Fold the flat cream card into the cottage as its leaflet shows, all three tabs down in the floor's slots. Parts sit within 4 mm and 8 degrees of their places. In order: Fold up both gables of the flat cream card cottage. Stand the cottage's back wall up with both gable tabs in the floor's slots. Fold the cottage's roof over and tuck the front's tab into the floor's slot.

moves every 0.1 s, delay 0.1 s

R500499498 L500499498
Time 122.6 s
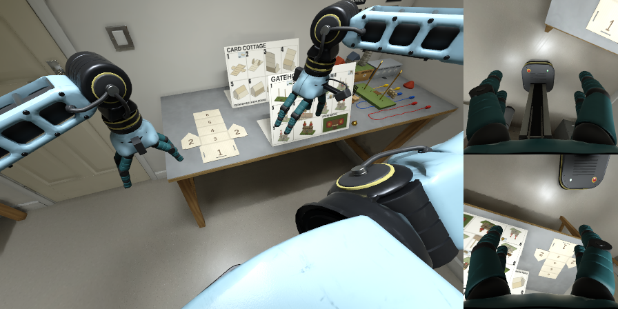C551 R551581345500600500418500442112t519434631i519566631m481566631r481434631e604522290 L452589310499600500582500557112t519566631i519434631m481434631r481566631e407544249

B503499497
B512495489
B523489477
B534483466
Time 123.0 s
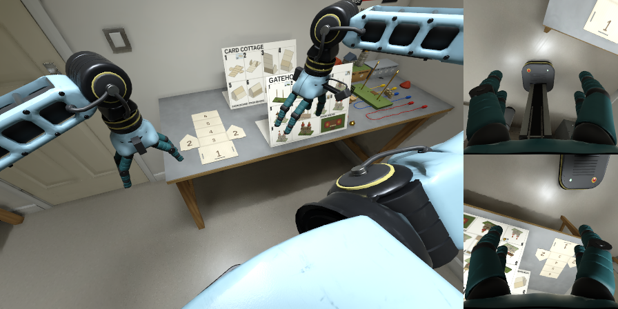C551 R551581346500600500418500442112t519434631i519566631m481566631r481434631e603522291 L452589311499600500582500557112t519566631i519434631m481434631r481566631e407545249

L500502505 B543479457
B549476451
B552475448
B552474448
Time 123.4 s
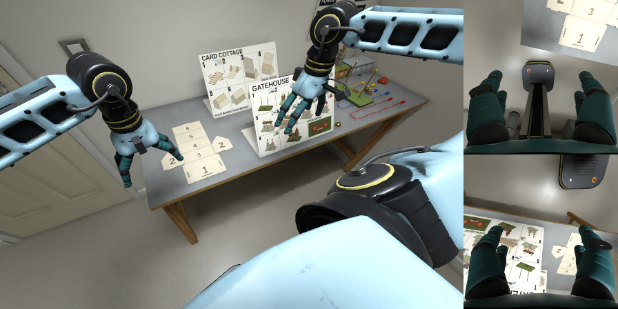C551 R551582345500600500418500442112t519434631i519566631m481566631r481434631e603522289 L452589310500600500582501557112t519566631i519434631m481434631r481566631e407544244

B550476450
B544478456
B536483464
B526488474
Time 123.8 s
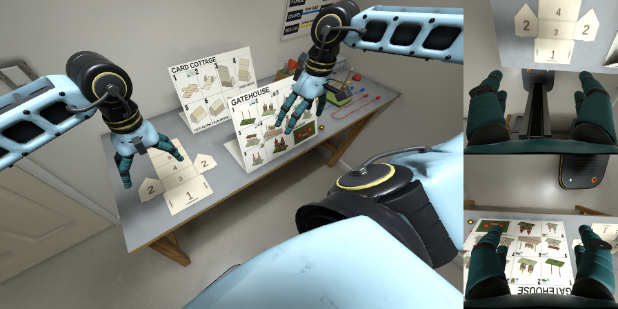C551 R551582345500600500418500442112t519434631i519566631m481566631r481434631e603521287 L452589309499600500582501557112t519566631i519434631m481434631r481566631e407544244

B515494485
hold
hold
hold
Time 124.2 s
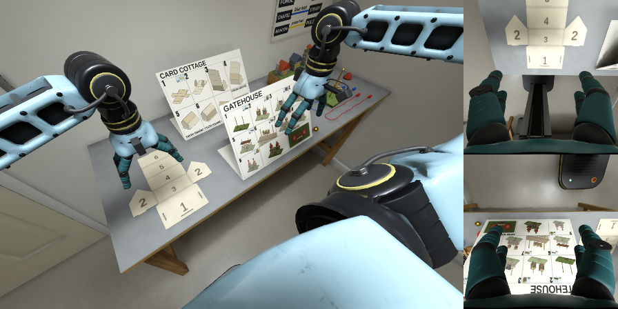C551 R551581344500600500418500442112t519434631i519566631m481566631r481434631e604521288 L452589309499600500582501557112t519566631i519434631m481434631r481566631e406544248

hold
hold
hold
hold
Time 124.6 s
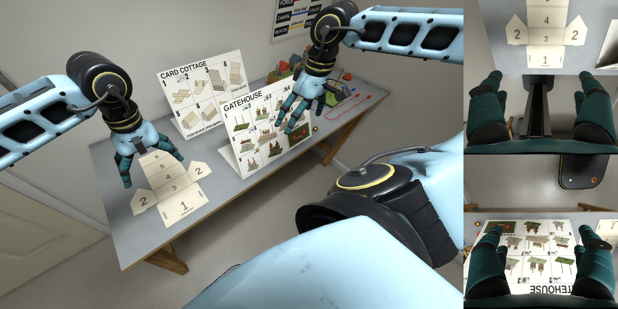C551 R551582345500600500418500442112t519434631i519566631m481566631r481434631e603522290 L452589310499600500582501557112t519566631i519434631m481434631r481566631e407544249

hold
hold
hold
hold
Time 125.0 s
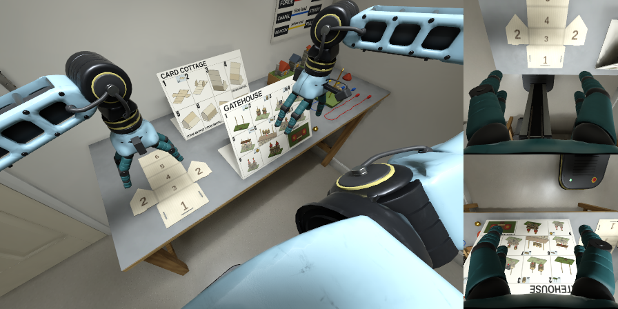C551 R551581345500600500418500442112t519434631i519566631m481566631r481434631e604522290 L452589310499600500582500557112t519566631i519434631m481434631r481566631e407544249

hold
hold
hold
hold
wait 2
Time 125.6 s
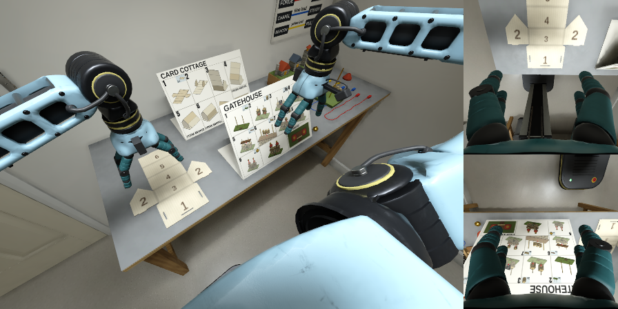C551 R551581345500600500418500442112t519434631i519566631m481566631r481434631e604522290 L452589310499600500582501557112t519566631i519434631m481434631r481566631e407544249

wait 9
R488506495494497507500t500506500i500494500m500494500r500506500 L498501499500493500500t500494500i500506500m500506500r500494500
R474514490487493515500t500512500i500488500m500488500r500512500 L496502500500485499500t500488500i500512500m500512500r500488500
R452522482477489528500t500512500 L493504501500472499500t500488500i500512500m500512500r500488500
R434524475470487538500t500511500i500489500m500489500r500511500 L490506501501462498500t500489500i500511500m500511500r500489500
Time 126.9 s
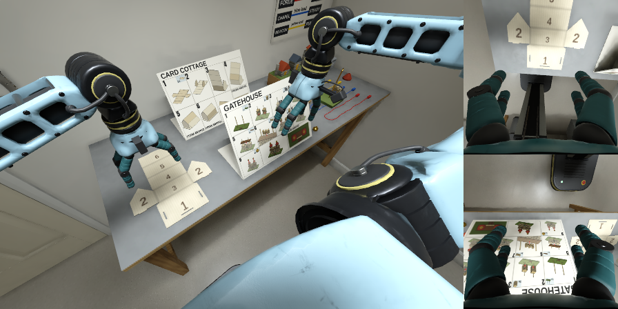C551 R546584344490599491422487439099t519443631i519558632m481558632r481442632e604524292 L451590310500600500576500565100t519557631i519442631m481442631r481558631e407545249

R419519468465488545500t500511500i500489500m500489500r500511500 L488508500501452498500t500489500i500511500m500511500r500489500
R412512465463491549500t500511495i500489498m500489498r500511498 L486510499501447498500t500489495i500511497m500511497r500489497
R412503465463497548500t500511490i500489493m500489493r500511493 L484512498500443497500t500489489i500511492m500511492r500489492
R415496469463504544500t500516482i500488486m500488486r500512486 L483514498499440497500t500483482i500514485m500514485r500486485
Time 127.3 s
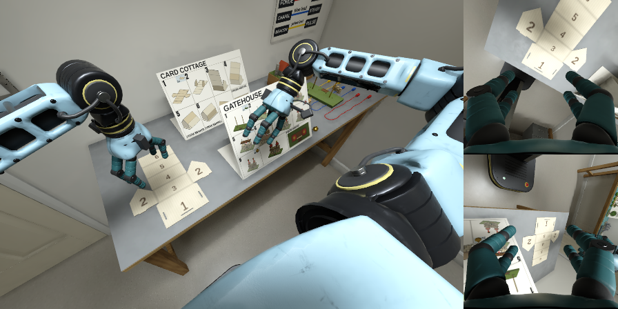C551 R518590332449571451452430447072t519457629i519545631m481545631r481455631e602542304 L447593311502600502530498595072t519543629i519455630m481455630r481545630e404546246

R422492475464511535500t500514485i500485483m500485483r500515483 L483516499499438496500t500486485i500516483m500516483r500484483
R429492480464517527500t500511488i500487485m500487485r500513485 L482517499499438496500t500489489i500513486m500513486r500487486
R437494486465522518500t500508493i500490489m500490489r500510489 L483519500499439496500t500492494i500509490m500509490r500491490
R443498491466526510500t500502498i500492494m500492494r500508494 L482521500498440496500t500498497i500507494m500507494r500493494
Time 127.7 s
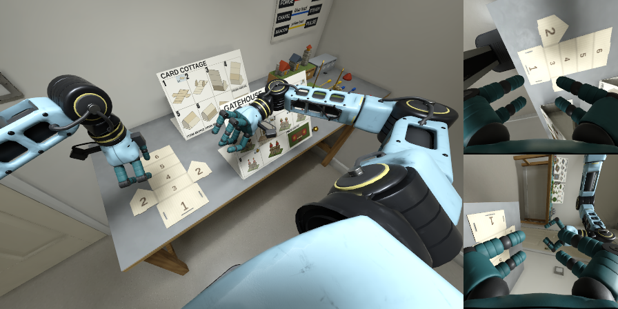C551 R491587324424522439482402487039t519473611i519529614m481529614r481471614e595561312 L442598311505600503460499592039t519527611i519472613m481472613r481528613e401548243

R449502497468529502500t500503498i500498497m500498497r500502497 L482524501498441495500t500497499i500502498m500502498r500498498
R453507501470530496500t500502500i500497499m500497499r500503499 L481527501497441495500t500499499
R459511506472532492500t500503499i500497499m500497499r500503499 L480531501497441495500t500496498i500502499m500502499r500498499
R463513510474534490500t500501500i500498499m500498499r500502499 L479534502497441495500t500499499
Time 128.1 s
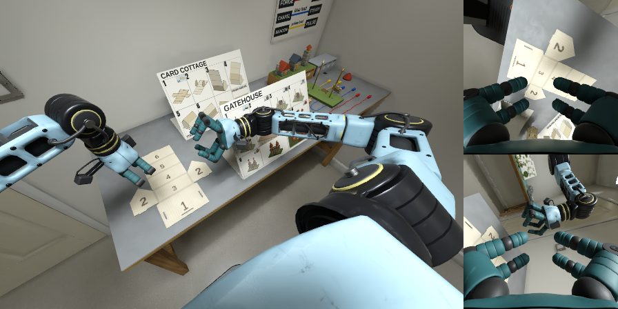C551 R473587324407501463488405528031t519477609i519524610m481524610r481476610e593570313 L436607312507600505410505544032t519523609i519475610m481475610r481525610e398553240

R470517515476536488500 L479537502497443495500t500498499i500504498m500504498r500496498
R475519520478538487500 L481539502497448495500t500501501i500501500m500501500r500499500
R482522527479540486500 L483538502497456495500
R488525531479541485500 L485536502498465496500
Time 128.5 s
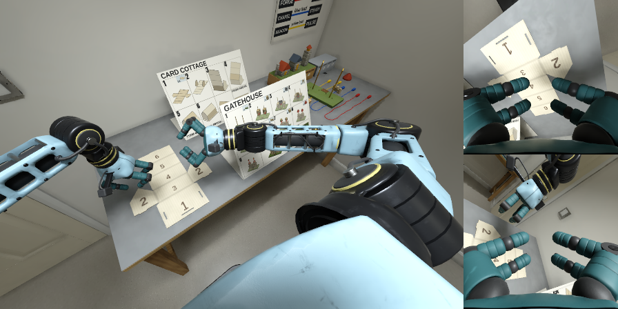C551 R463593331400508501494418557028t519478609i519523609m481523609r481477609e591574312 L429619313510599506403511480028t519522608i519478609m481478609r481522609e397559238

R495530534478541483500 L487533502499476497500
R500535534477541481500 L489531501499483498500
R503541532475540479500 L490528501500489499500
R504545527473538478500 L491527502500491499500
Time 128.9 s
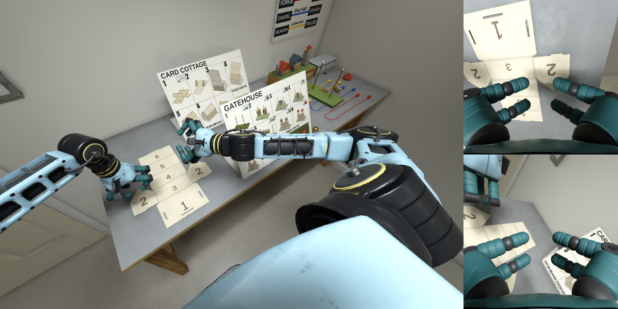C551 R461603344414531541512436576028t519478609i519523609m481523609r481477609e585580314 L425631314511599507413513453029t519522609i519478609m481478609r481522609e397564237

R504549519470536477500e449527510 L492526501500492500500
R503551511467534476500e443524510 L494525502500494500500
R502550502464533477500e439520508 L495524501500496500500
R501547494461532478500 L496521501500497500500
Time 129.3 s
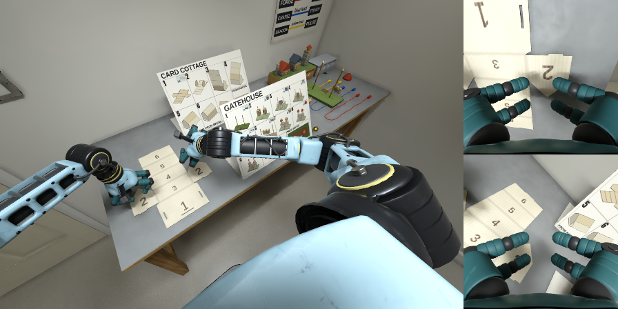C551 R462621352446567552532459586028t519478609i519523609m481523609r481477609e571589317 L422640315511599508418514445029t519522609i519478609m481478609r481522609e399568238

R500543485459532481500 L498514500
R500538480458532483500 L499507499
R501532478459532486500
R502527479463531489500
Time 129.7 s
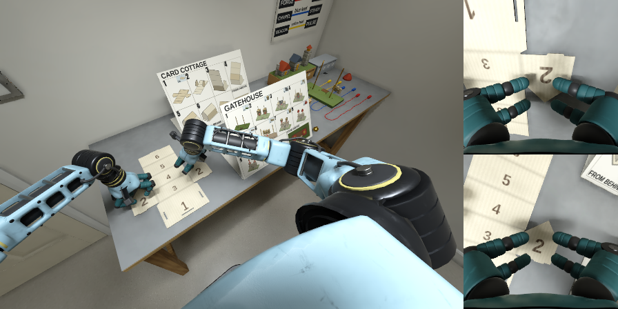C551 R463637347479594526558491581028t519478609i519523609m481523609r481477609e552595317 L422645316511599508419514443029t519522609i519478609m481478609r481522609e401571238

R503521483470526492500 L501499499
R504516488478521495500
R504509493488513497500
hold
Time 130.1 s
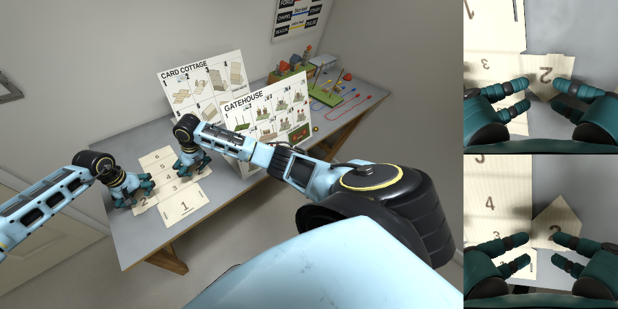C551 R464644342491600496580510560028t519478609i519523609m481523609r481477609e541597315 L422645316511599508419514443029t519522609i519478609m481478609r481522609e401571238

hold
R500500499500500500500
hold
hold
hold
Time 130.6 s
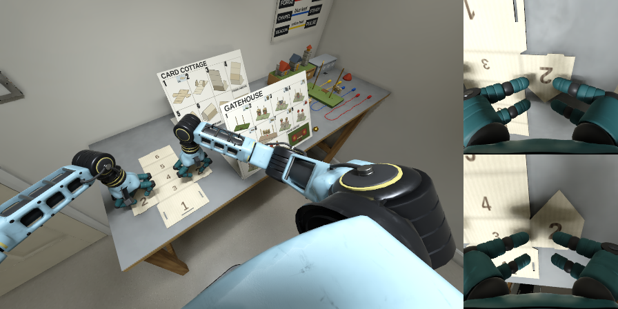C551 R464645341492599494582510557028t519478609i519523609m481523609r481477609e540598314 L422645316511599508419514443029t519522609i519478609m481478609r481522609e401571238

R501499499
hold
L501499498
hold
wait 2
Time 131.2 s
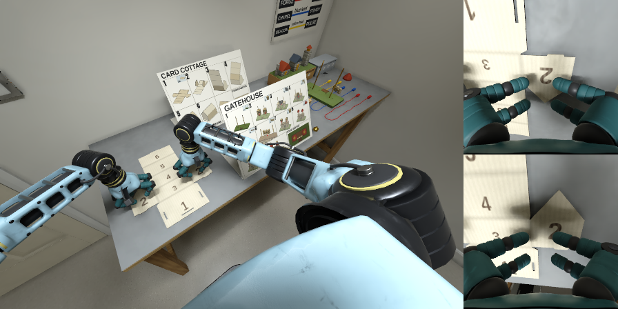C551 R465645341491599494582510557028t519478609i519523609m481523609r481477609e540598314 L422645316511599508419514444029t519522609i519478609m481478609r481522609e400571238

L501507498501499499500
L502515498502499498500
L502520497502499498500
L502519498502500498500
L501515498
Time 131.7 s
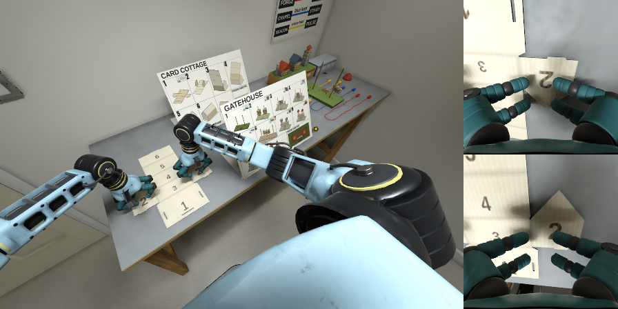C551 R465645341491599494582510557028t519478609i519523609m481523609r481477609e540598314 L422649315513599509419516443029t519522609i519478609m481478609r481522609e401573238

L500510498501500499500
L497505497
L494502494
L488502490
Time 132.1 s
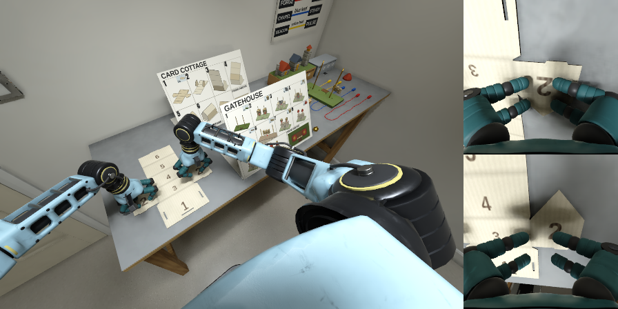C551 R465645341491599494582510557028t519478609i519523609m481523609r481477609e540598314 L422653315514598510420517443028t519522608i519478609m481478609r481522608e401575237

L482501486
L478501483
L477501482t500502502r500502502
L481501485
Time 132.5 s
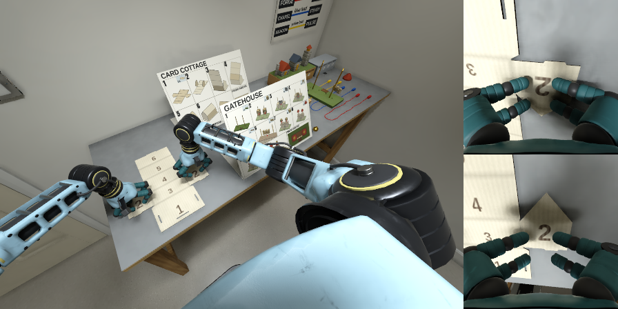C551 R464645341491599494582510557028t519478609i519523609m481523609r481477609e540598314 L417653312514598510420517443028t519521608i519478609m481478609r481521608e398575234

L486501488t500502502r500503502
L492501493
Lt500502501
hold
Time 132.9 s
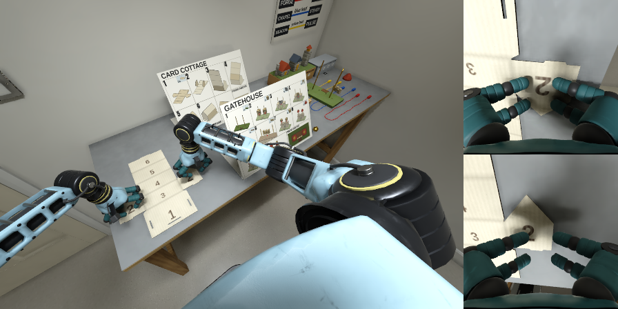C551 R464645341491599494582510557028t519478609i519523609m481523609r481477609e540598315 L412653308514598510420518443028t519522609i519478609m481478609r481522609e395574230

hold
R504501498500501500500 L499497497499501501500
R508504496500502500500 L497494494498502501500t500502501
R508510497 L492493486498502503500t500502501
R506514498 L488495479497502503500t500500499r500500499
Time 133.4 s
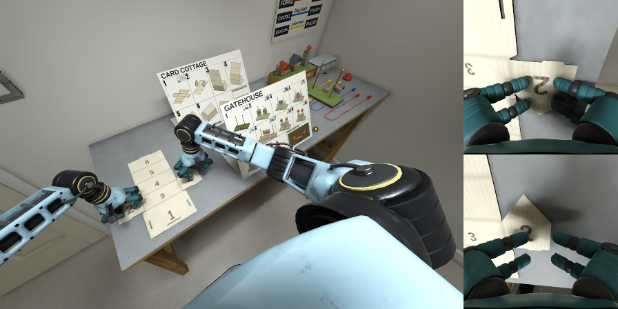C551 R466646341491599494582510556028t519478609i519523609m481523609r481477609e541598314 L411652307513599509419516444030t519523610i519478609m481478609r481523610e395574229

R503517499 L488502478497501504500t500499499r500499499
R501518498e499501499 L491508483
R500515498 L497511491t500499500
R499511499 L501509497499500501500
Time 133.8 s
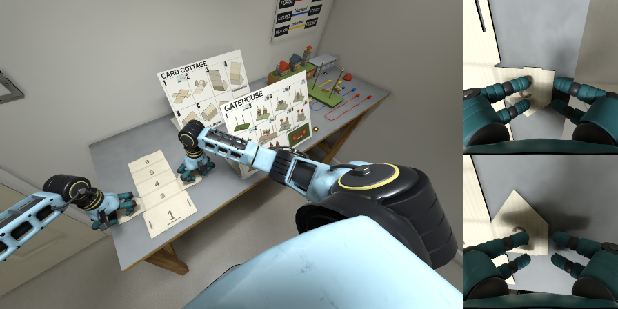C551 R467651340491599494583511555028t519478609i519523609m481523609r481477609e542600313 L407652301510599506417511445029t519523609i519478609m481478609r481523609e392573225

R498505498 L505505501
R496503496i500500501 L507504503
R495502496m500500501 L507503504
R495502496 L506503504
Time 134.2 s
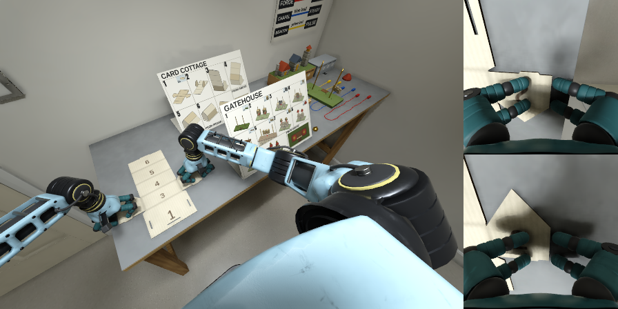C551 R466653340491599494583510555028t519478609i519522608m481522608r481477609e541600313 L407654301508600505417510445028t519522608i519478609m481478609r481522608e393573226

R496501497i500501502 Lr500500502
Rt500499500 L503501502
R498499498m500500501 L503499501t500500502r500500502
R499497498m500500501 L503497501r500500502
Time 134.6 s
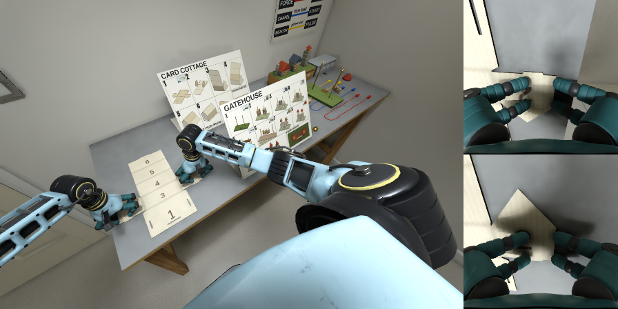C551 R465653340491599495583510555029t519478609i519523609m481523609r481477609e540600313 L408654302508600505417510445029t519523608i519478609m481478609r481523608e393574228

R499493498 L503494501
R499490498i500499501 L503491501
R498486497499500501500m500499500 L504486501501500499500t500499500e497491500
R496482496499500502500i500498500 L505482502502500498500
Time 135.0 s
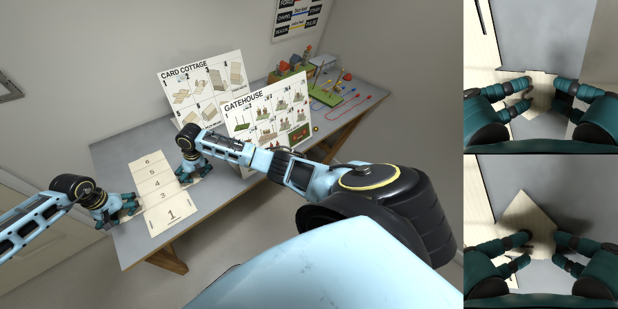C551 R465652339491599494583510555031t519477609i519524610m481524610r481477609e541599313 L409652301509599505417510445030t519524610i519478609m481478609r481523610e393573226

R494478494499500502500m500498499 L508478504t500501500i500501499m500501499r500497498
R490475492498500503500i500497498m500497498 L511475506502500497500t500497498i500506497m500506497r500491495
R486473489497500503500i500496498m500496498 L515473509502500496500t500493495i500512493m500512493r500485491
R482473487497499504500i500495497 L519472512503500495500t500488493i500516490m500516490r500479486
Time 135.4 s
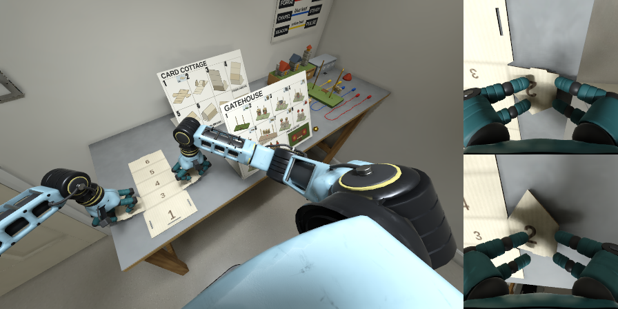C551 R463645338489599493583512555033t519477609i519526611m481526611r481477609e540598314 L410646302510599507418512445030t519525611i519479608m481479608r481525611e392569226

R479475485496499505500i500493497m500493497 L523475515503500495500t500491495i500509494m500509494r500483490
R476480483496500506500m500493497 L526480517503501494500t500498500i500500501m500500501r500491496
R475485482495500506500i500493497m500493498 L526486518504500494500t500502502i500486507m500486507r500512507
R476490483496500505500i500494499 L525491517504500494500t500503502
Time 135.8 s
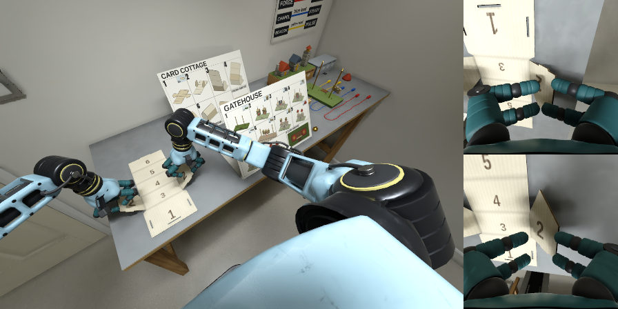C551 R457635335485598490582518555031t519477609i519524608m481524608r481477609e536597315 L416636307515598510418518445013t519521607i519491602m481491602r481509601e391567228

R480495486496499504500 L520495513504499495500t500503503i500490505m500490505
R487498490497500504500i500499502m500500502 L514499509
R498501498i500501503m500502503 L504503502502500498500t500502503r500503501
R509504505i500503504m500504504 L494506495t500502504r500504502
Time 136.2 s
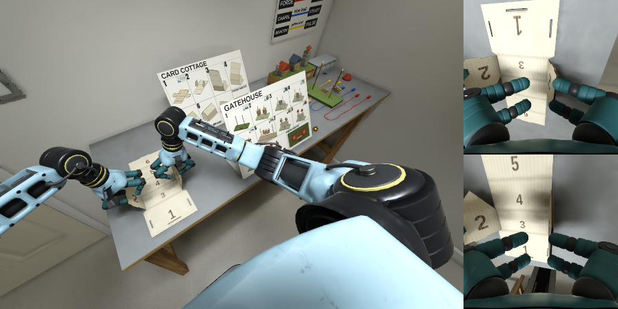C551 R450631330480597487581524554024t519477609i519517605m481517606r481477609e532597314 L423632311520597513420524446028t519522607i519478609m481478609r481520608e393567231

R519508512500500500500i500504504m500505504 L484510488
R525512516500499499500i500505504m500506504 L477514484500500500500t500503504r500504502
R531516521i500506504m500507504e524500505 L470518480r500504502
R533520524500500499500i500506504m500507504e527500505 L466521479
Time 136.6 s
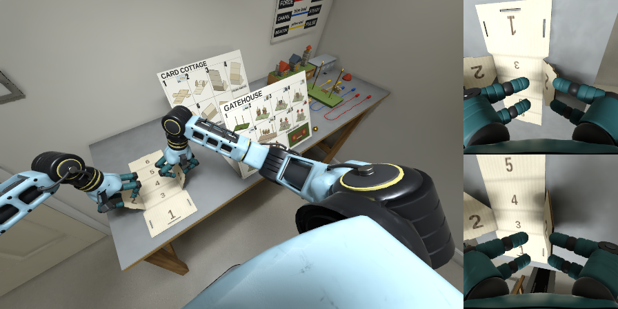C551 R455633333479597487581525554026t519477609i519519607m481519607r481477609e536598314 L418633308521597513419525446029t519523609i519478609m481478609r481522609e391567227

R529527524499500500500 L468526482t500500501r500499500
R521531519499500501500i500501500m500500499 L475531488501499499500t500498498
R508535511i500499498 L487534497
R497533504 L498533505501500500500
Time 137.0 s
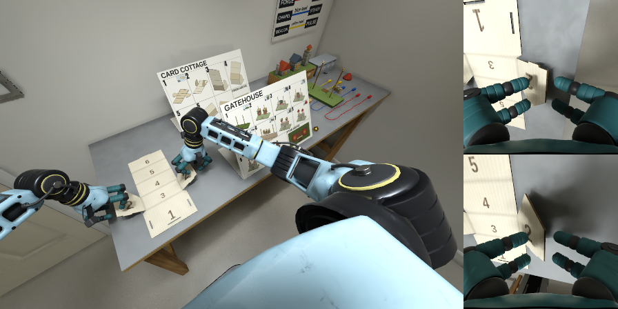C551 R464641340479597485580525554031t519477609i519524611m481525611r481477609e544598314 L408641302521597513420525446030t519524611i519478609m481478609r481523610e389570220

R487522498502500498500i500499499 L507522512499500503500
R483508495504500496500 L511508514498500505500
R484492494506501494500 L512492512496500507500
R487482493505500493500 L511481510496500507500
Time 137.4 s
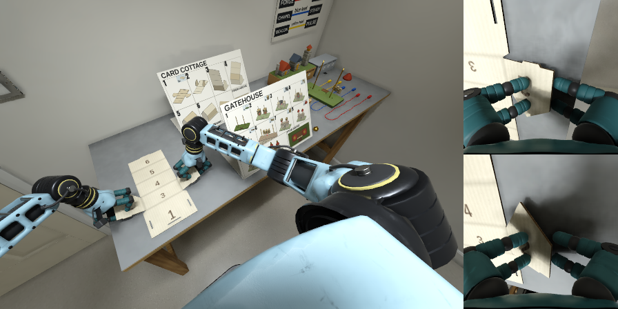C551 R462649341481597486581523554030t519477609i519523609m481523609r481477609e540599313 L408650305520597512419524446029t519523610i519478609m481478609r481523610e393573225

R486478491501500494500 L513477510
R484479489495500495500 L516479511499500502500
R482483489490500495500 L518483512501500499500
R482487488486500494500 L518486513
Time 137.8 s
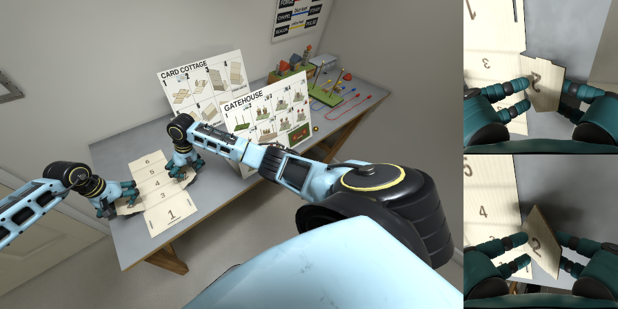C551 R457644339488599488582516555030t519477609i519523609m481523609r481477609e533597314 L412644309514599509418517445029t519523610i519478609m481478609r481523610e394570230

R485492489484500492500 L516490511501500498500
R489495490485500491500 L513494508
R494497493490500493500m500499500 L508497504
hold
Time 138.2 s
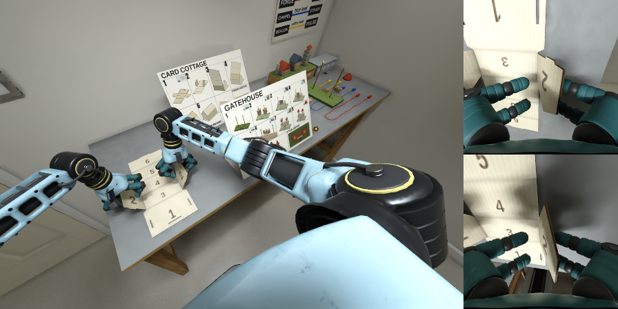C551 R451640335496596471584519551030t519477609i519523609m481523609r481477609e521591314 L418640313516598510418519445029t519523610i519478609m481478609r481523610e396569233

L502499500
R501499498
hold
Lt500499499
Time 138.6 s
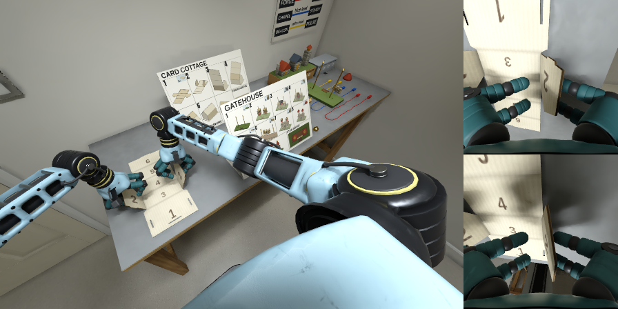C551 R451640334500594467584518551030t519477609i519523609m481523609r481477609e518589313 L419640313516598510418519445029t519523610i519478609m481478609r481523610e397569234

Rt500505500i500495500r500505500 L501499500
R500500498 L502498501501500499500
R499501497t500505500i500495500 L504498503502500499500
R498501497500500499500t500505500i500495500r500505500 L505498503502500498500
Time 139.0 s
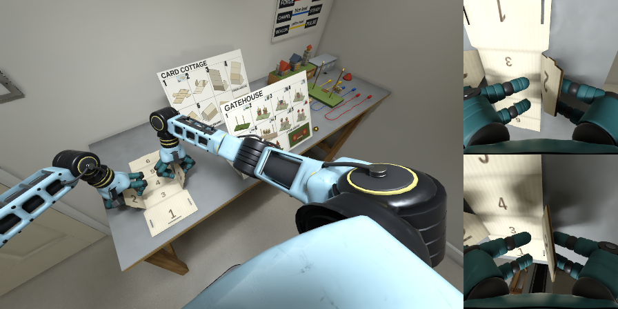C551 R451640334500595467584518551022t519481609i519519609m481523609r481481609e518589313 L419640314517598511419520445028t519522609i519478609m481478609r481523610e397569234

R498501497t500505500i500501500r500505500 L505498503502500498500
R498501497501500499500t500505500i500501500 L505497503
R499501497501500499500t500505500i500502500r500505500 L505498503502500498500
Rt500505500r500505500 L505498503
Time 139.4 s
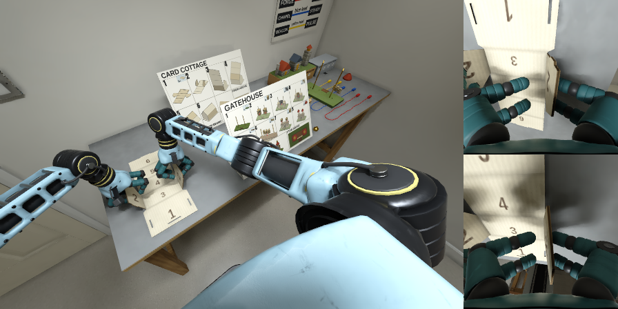C551 R450641333501595468585517551016t519487609i519519609m481522609r481486609e516588313 L420639315519597512419523446028t519522609i519478609m481478609r481523610e397570234

R500500498501500499500t500505500 L504499502t500501500
R500500498t500505500r500505500 L504499502
Rt500505500r500505500 L504499501
R500500498 L504499501501499499500
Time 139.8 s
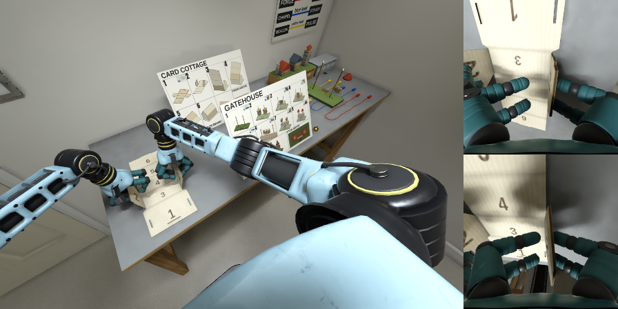C551 R449641333502595468585515551010t519493609i519520609m481522609r481491609e516588313 L422639316520597514419524446029t519523609i519478609m481478609r481523610e397570234

R500500498500499499500t500500499i500498499m500499499r500500499 L503499501
Rt500501498i500495497m500495497r500502497 L503500501
R500500499t500503497i500491495m500490495r500506495 Lt500499500
R500500499501500500500t500506495i500488492m500488493r500509493 L503500500
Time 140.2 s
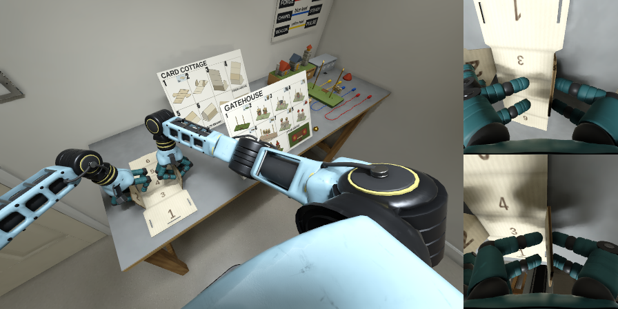C551 R449641333503595468585515551006t519495608i519517608m481520608r481494607e515588312 L422639317521597514420525446029t519523609i519478609m481478609r481523610e397570235

Ri500490494m500491495 L503499500t500499501
Rt500505497i500492496m500493497r500506497 L503499500
Rt500505498i500493497r500505498
Rm500495498 L502500500
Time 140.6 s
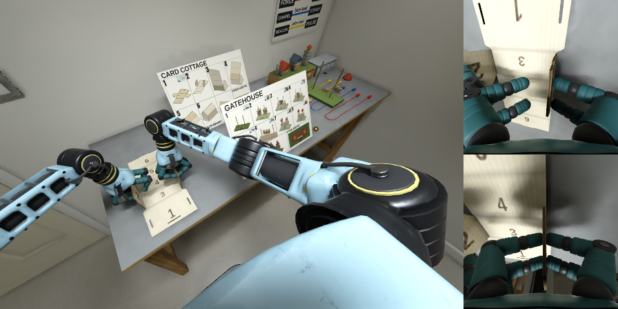C551 R449641333503595469585514551000t519498606i519512606m481513605r481499604e515588312 L423639317521597514420525446028t519522610i519478609m481478609r481523610e398570235

hold
Ri500492495m500494497r500505496 L501500500500500499500
hold
hold
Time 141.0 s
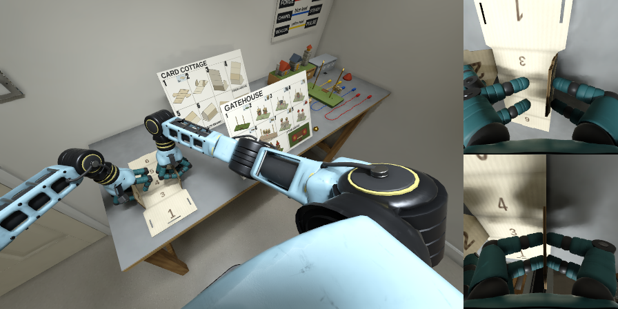C551 R449641333503595469585514552000t519499607i519512606m481514606r481499605e515588312 L423639317521597514420526446028t519522610i519478609m481478609r481523610e398570235

L501500499t500500499
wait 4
R502498498
hold
L501499499
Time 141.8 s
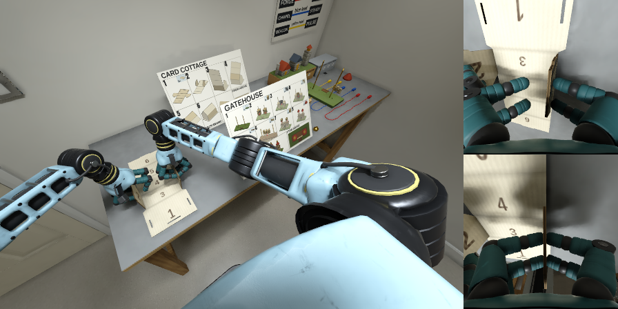C551 R449641333503595469585514551000t519499607i519512606m481514606r481499605e515588312 L423639317522597514420526446028t519523609i519478609m481478609r481523610e398571235

hold
hold
R501500496507500496500 L501498498501501501500
R501501494514500494500 L501496497502501502500
R502499492519500497500 L503494495503500502500
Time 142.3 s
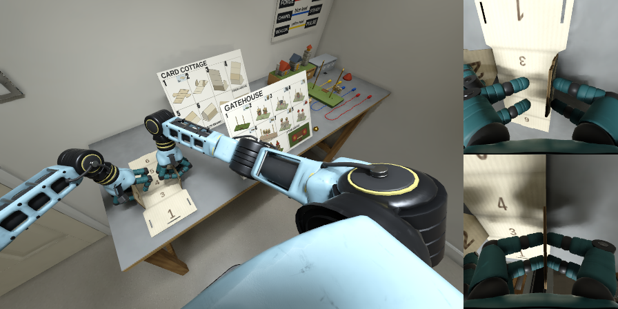C551 R449641332504595471585513552000t519499607i519512606m481514606r481499605e515588312 L423639317521597514420526446029t519523609i519478609m481478609r481523610e398571235

R504496491519500504500 L503493493503499502500
R506494491519500509500e533518503 L505493492504499502500t500500501
R508494490519500512500 L506493492504498503500
R508495490519500513500 L507493491504498503500
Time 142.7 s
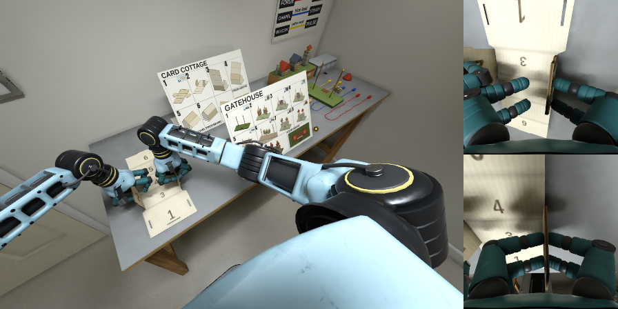C551 R450640330503600492585502553000t519499607i519513607m481513606r481500605e522593312 L424637316519596518420526447029t519523609i519478609m481478609r481523610e396570232

R508496489519500513500 L507494490504498502500
R508496489520500513500 L507494489504498502500
R508497488520500513500t500505496r500504499 L507495488504498502500t500499499e494495492
R508498488520500513500 L508496488503498502500
